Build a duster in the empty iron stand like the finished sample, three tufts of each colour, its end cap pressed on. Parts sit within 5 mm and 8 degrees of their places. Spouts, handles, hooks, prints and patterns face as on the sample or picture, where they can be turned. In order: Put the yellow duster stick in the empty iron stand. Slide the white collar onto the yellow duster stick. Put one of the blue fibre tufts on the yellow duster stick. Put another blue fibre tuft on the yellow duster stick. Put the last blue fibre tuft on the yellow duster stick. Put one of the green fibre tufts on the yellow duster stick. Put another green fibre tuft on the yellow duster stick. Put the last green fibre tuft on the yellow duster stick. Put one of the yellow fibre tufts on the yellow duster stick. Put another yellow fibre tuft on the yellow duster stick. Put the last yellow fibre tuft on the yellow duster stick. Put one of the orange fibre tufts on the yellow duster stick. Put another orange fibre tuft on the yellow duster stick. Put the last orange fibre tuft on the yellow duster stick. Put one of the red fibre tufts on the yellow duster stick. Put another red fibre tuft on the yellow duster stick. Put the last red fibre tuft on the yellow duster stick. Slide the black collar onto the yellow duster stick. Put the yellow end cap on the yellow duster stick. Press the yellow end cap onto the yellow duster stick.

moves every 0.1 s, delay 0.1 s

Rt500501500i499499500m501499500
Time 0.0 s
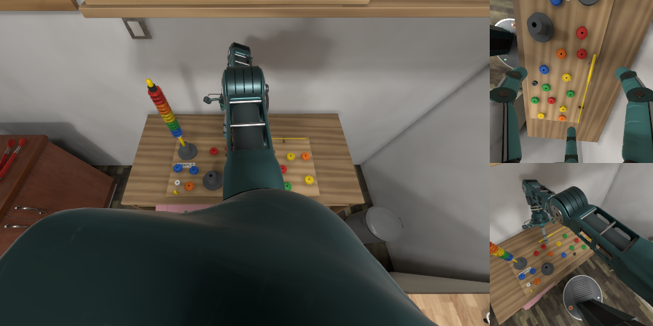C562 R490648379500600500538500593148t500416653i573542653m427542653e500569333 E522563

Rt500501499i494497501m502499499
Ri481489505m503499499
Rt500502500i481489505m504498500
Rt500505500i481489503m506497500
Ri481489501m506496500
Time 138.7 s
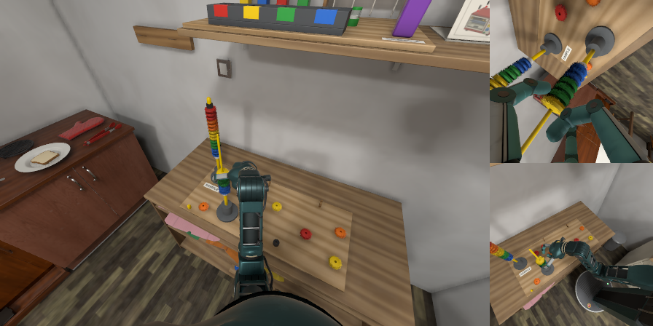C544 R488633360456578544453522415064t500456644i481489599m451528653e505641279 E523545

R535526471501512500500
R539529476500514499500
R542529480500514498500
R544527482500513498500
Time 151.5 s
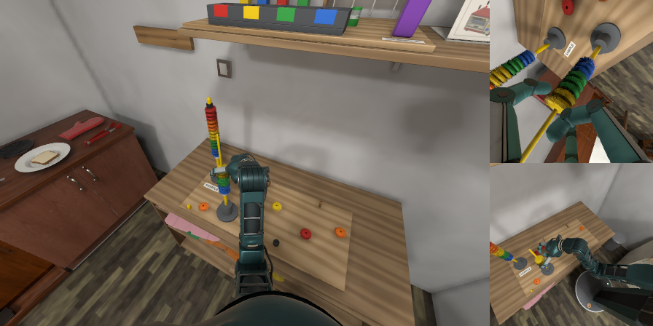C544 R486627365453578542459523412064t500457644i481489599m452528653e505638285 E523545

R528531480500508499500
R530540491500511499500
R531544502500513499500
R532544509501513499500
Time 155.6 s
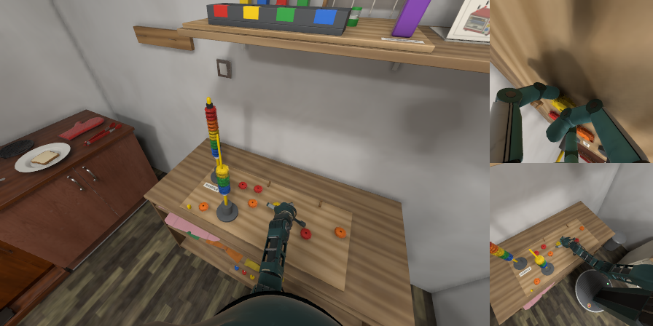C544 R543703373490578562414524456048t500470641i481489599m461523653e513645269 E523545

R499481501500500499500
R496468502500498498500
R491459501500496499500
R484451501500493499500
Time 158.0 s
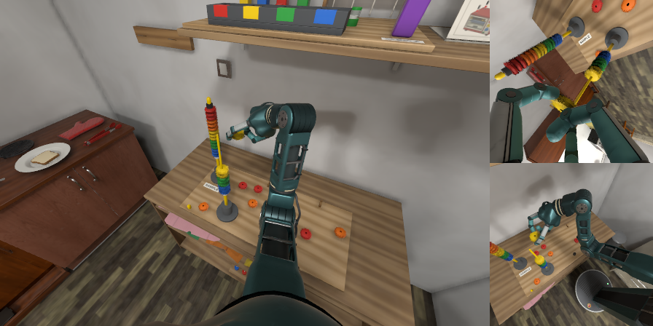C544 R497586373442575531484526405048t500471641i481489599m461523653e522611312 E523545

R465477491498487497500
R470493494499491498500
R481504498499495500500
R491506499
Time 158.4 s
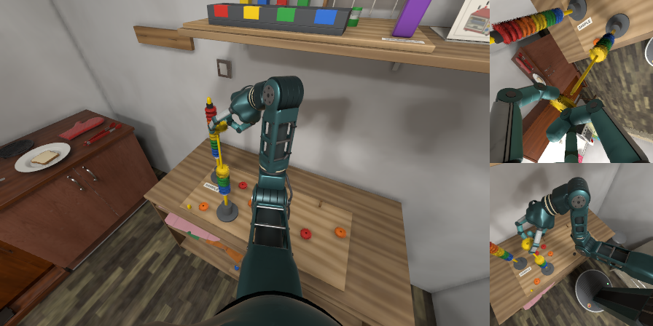C544 R485579370441578520500525403048t500471641i481489599m461523653e517600319 E523545

R498502500500499500500
R501500500
hold
R500501500
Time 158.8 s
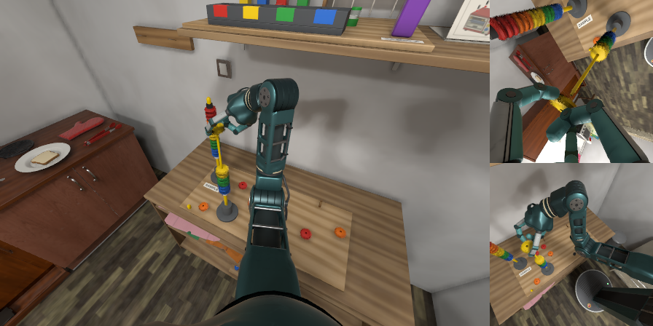C544 R483580370440578519501525403048t500471641i481489599m461523653e515601319 E523545

R500504500
R500508501
R500510501
R500509500
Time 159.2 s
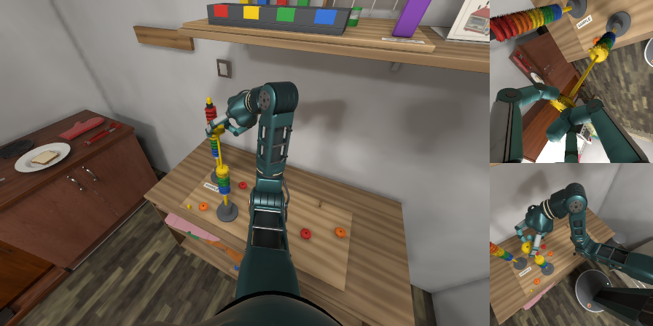C544 R483582370440578519501525403048t500471641i481489599m461523653e515602318 E523545

R500508500
R500508500
R500508500
R500507500
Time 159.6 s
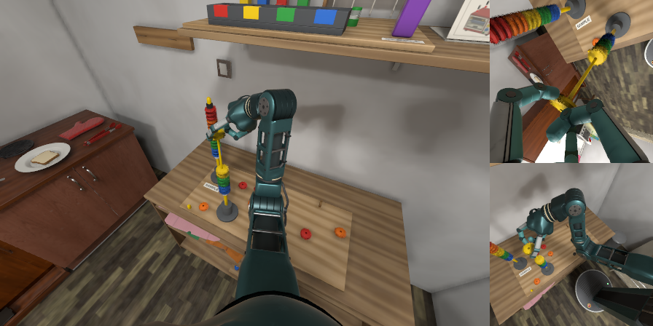C544 R483585370440578519501525403048t500471641i481489599m461523653e515605317 E523545

R500504500
hold
hold
R500508499500503500500
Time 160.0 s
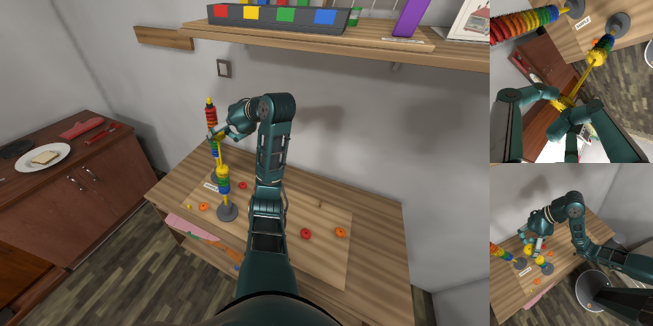C544 R483587370440578519501525403048t500471641i481489599m461523653e515607316 E523545

R500518499500505500500
R499531498500508500500
R499540498499511500500
R499547497499514500500
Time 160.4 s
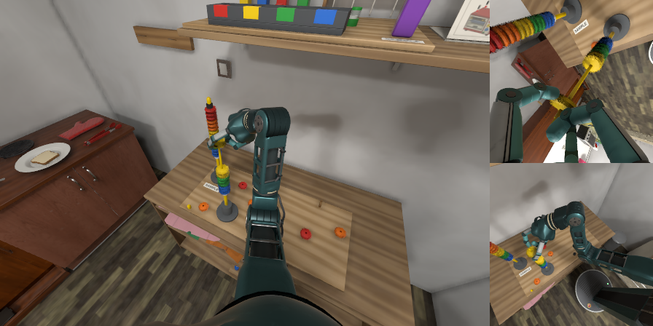C544 R483596370442578524492524403048t500471641i481489599m461523653e513613312 E523545

R499550497500515500500
R499546497500513500500
R499538497500511500500
R500527498500508500500
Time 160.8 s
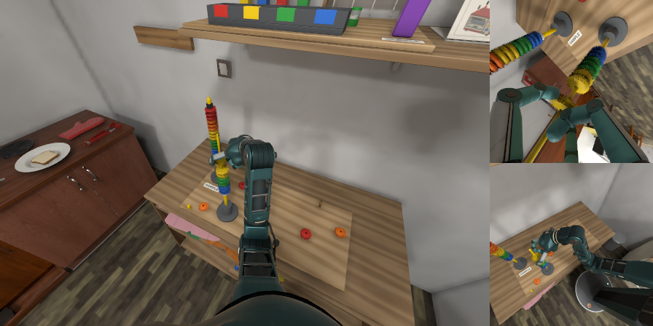C544 R483616369447578534474524406048t500471641i481489599m461523653e508629298 E523545

R500518499500505500500
R500509500
hold
hold
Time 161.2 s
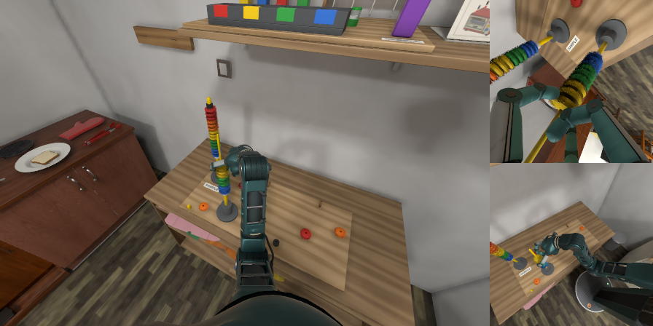C544 R483622369450578538468524408048t500471641i481489599m461523653e506634291 E523545

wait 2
Rt500486505m491505500
hold
Rt500486505
Rt500490501m494504499
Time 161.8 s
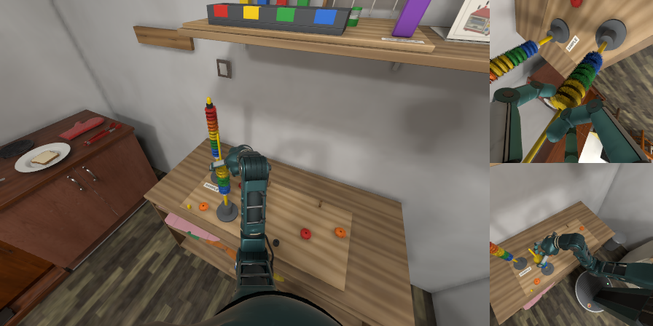C544 R483622369450578538468524408058t500461645i481489599m456526653e506634291 E523545

Rt500496500m498501499
Rt500500499
hold
Rt500502499
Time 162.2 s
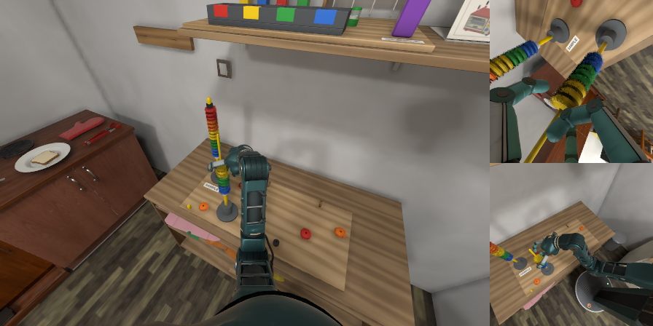C544 R483622369450578538468524408066t500453646i481489599m451528652e506634291 E523545

hold
Rt500501499
Rt500501499
Rt500501499
hold
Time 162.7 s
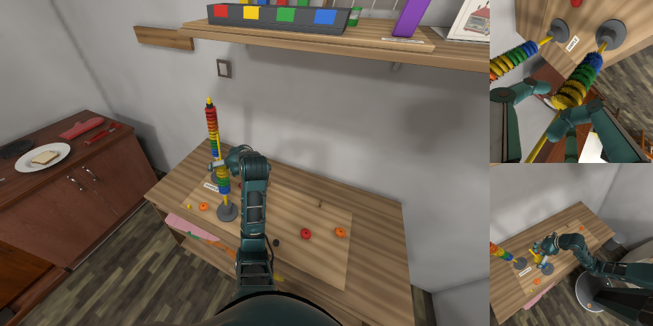C544 R483622369450578538468524408064t500456644i481489599m451528652e506634291 E523545

R501500499
R505501494500501500500
R510503486500502501500
R514510476500505502500
R513519469501508502500
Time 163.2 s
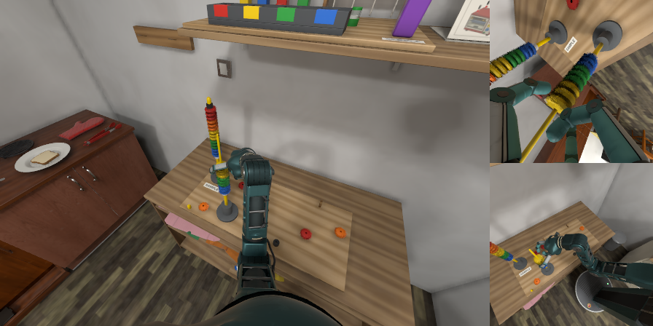C544 R486623365450577539466524409064t500456644i481489599m451528652e507636289 E523545

R503531468501512502500
R491540471500515502500
R480543475500513500500
R474543479500510498500
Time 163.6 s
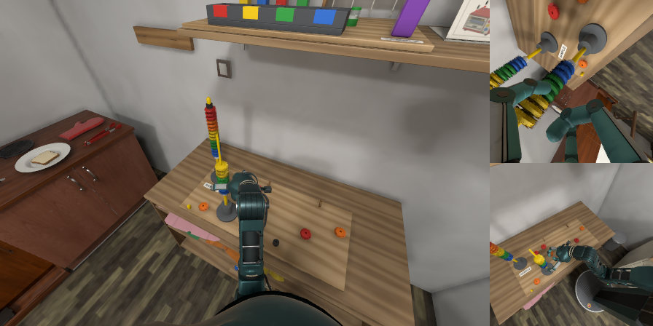C544 R485637353456576548449523417064t500456644i481489599m451528652e504645269 E523545

R470542483500506496500
R468541487500504495500
R466541492500502494500
R464541498501501494500
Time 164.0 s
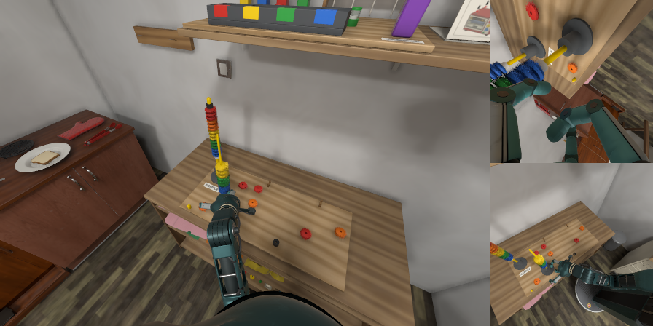C544 R473654346464578552444526422064t500456644i481489599m451528652e502649251 E523545

R465540506501501496500
R467539513501502497500
R470537523501503499500
R474536530501505501500
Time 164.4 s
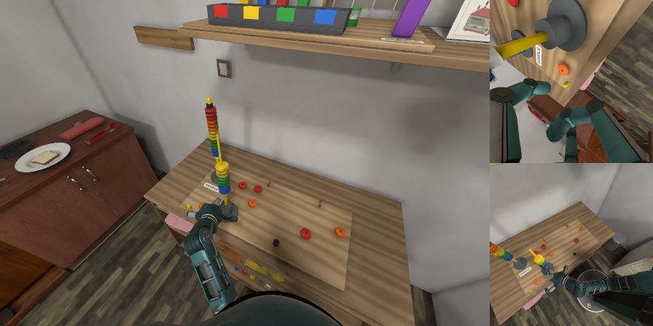C544 R459671350471579553444531423064t500456644i481489599m451528652e500649250 E523545

R480533537500506503500
R486531540499507504500
R492529539499508505500
R497526534499508504500
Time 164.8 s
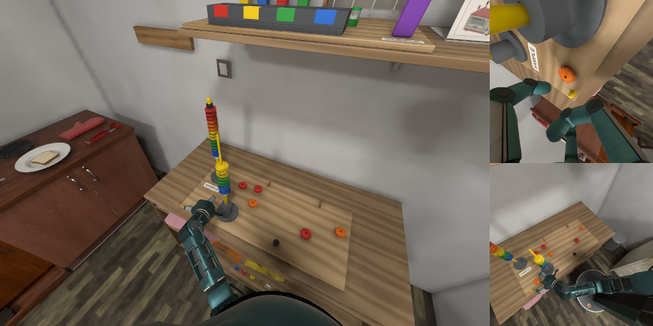C544 R451685365472578556436528428064t500456644i481489599m451528652e492646263 E523545

R500521523499505503500
R501516513499503502500
R502510504
hold
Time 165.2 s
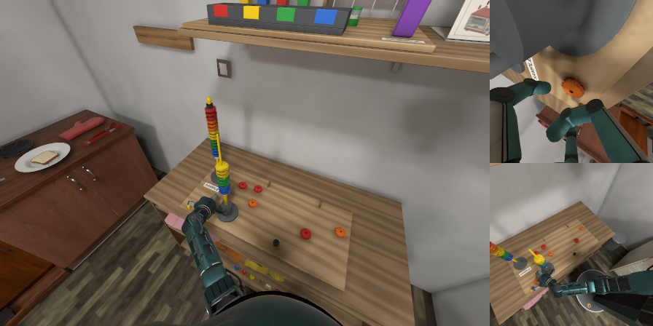C544 R451694374473578556430524433064t500456644i481489599m451528652e487642273 E523545

R501500500
hold
R500501500
R500505500
R500510500
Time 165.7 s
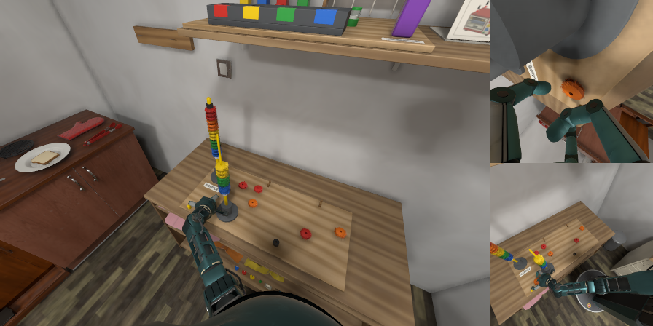C544 R451694374473578557430525433064t500456644i481489599m451528652e487642273 E523545

R500514500
R500516501
R500515500
R500512500
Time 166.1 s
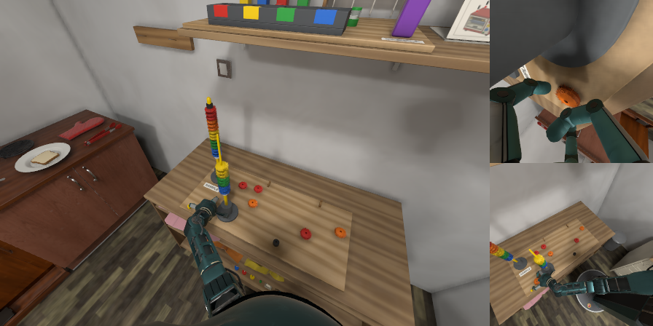C544 R451699374473578557430525433064t500456644i481489599m451528652e486641275 E523545

R500507499
R500502500
hold
hold
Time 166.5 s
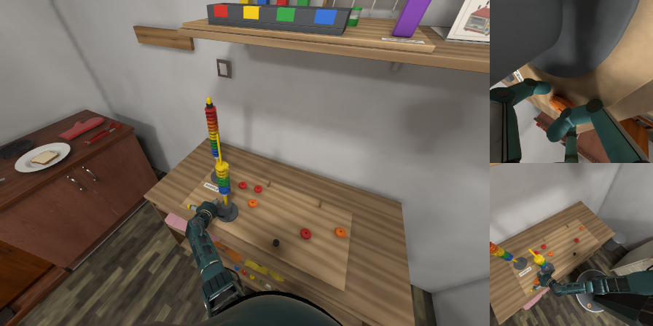C544 R451703374473578557430525433064t500456644i481489599m451528652e486640275 E523545

Rt500507499m508496500
Rt500511499
Rt500511499m507496500
Rt500508498m506496500
Rt500507498m506497500
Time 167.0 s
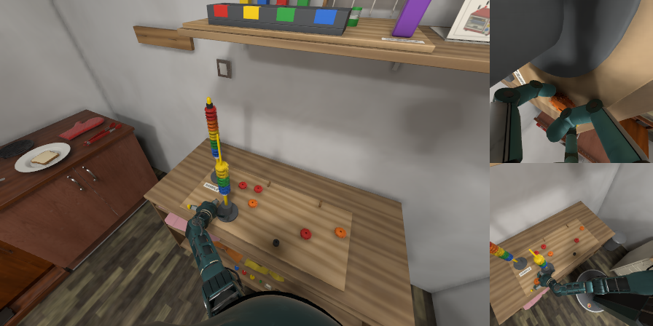C544 R451703374473578557430525433053t500466643i481489599m458524652e486640275 E523545

Rt500506498m506497500
Rt500505498m506497500
hold
Rt500502499
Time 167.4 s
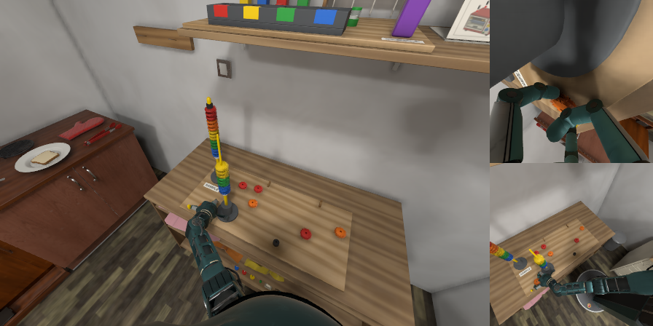C544 R451703374473578557430525433048t500471642i481489599m460523653e486640276 E523545

Rt500501499
hold
Rt500500499
R500499500
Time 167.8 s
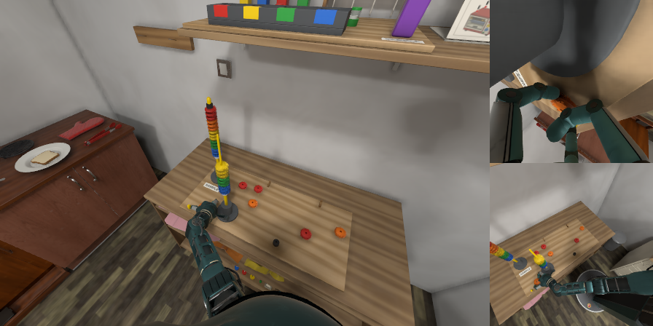C544 R451703374473578557430524433048t500470641i481489599m461523653e486640276 E523545

R501491499
R501481496500499499500
R501468490500498498500
R501459484500496498500
